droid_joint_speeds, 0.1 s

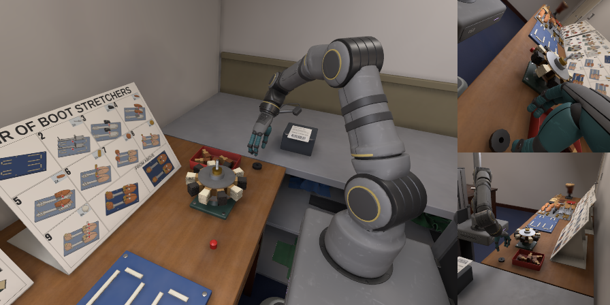R joints 44 32 -10 89 34 86 -138, 358 -245 83, 0 0 -100, 28 96 0, 43, tips 12 12 104, 20 67 106, 5 67 105. Torso joints 473. Base. Camera 209 430 486, 30 -80 -53, -92 -38 6

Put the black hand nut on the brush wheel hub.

[0.03, 0.10, 0.01, 0.00, 0.01, -0.07, -0.07, 0.47, 0.000, 0.000, 0.000, 0.000, 0.000, 0.000, 0.000, 0.000, 0.000, 0.000, 0.000, 0.000, 0.00]
